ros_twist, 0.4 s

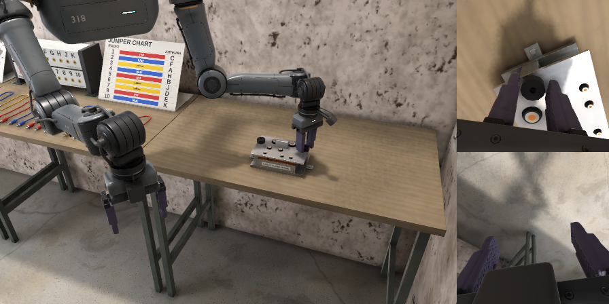R 564 -81 219, 0 0 -100, 0 -100 0, 94. L 313 537 79, 0 0 -100, 14 -99 0, 35. Base. Camera 1197 -158 775, -76 35 -55, 43 90 -3

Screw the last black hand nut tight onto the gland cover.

right_twist: {linear: {x: 0.000, y: 0.000, z: 0.000}, angular: {x: 0.00, y: 0.00, z: 0.00}}
right_gripper: {position: 0.094}
left_twist: {linear: {x: 0.000, y: -0.002, z: -0.001}, angular: {x: 0.00, y: 0.00, z: 0.66}}
left_gripper: {position: 0.039}
cmd_vel: {linear: {x: 0.000, y: 0.000}, angular: {z: 0.000}}
